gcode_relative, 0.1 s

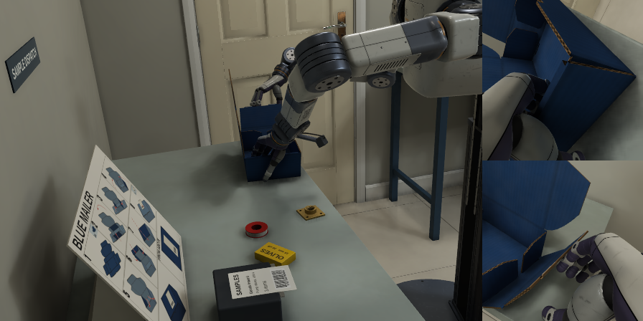R 505 -349 895, 1 47 -88, 91 36 21, 46, tips 16 17 124, 21 77 125, 4 78 125, -12 78 122, -27 80 109. L 530 -24 821, 46 4 -89, -5 100 2, 58, tips 15 -11 125, 21 -85 126, 4 -83 125, -13 -83 122, -27 -86 109. Base. Camera 513 1348 1440, 6 -92 -39, -100 -2 -9

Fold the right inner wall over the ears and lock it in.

T1 G91 G1 X0.6 Y0.4 Z-1.7 A-1.1 B-3.4 C6.4 S46.9
T2 G91 G1 X0.0 Y0.0 Z0.0 A0.0 B0.0 C0.0 S58.0
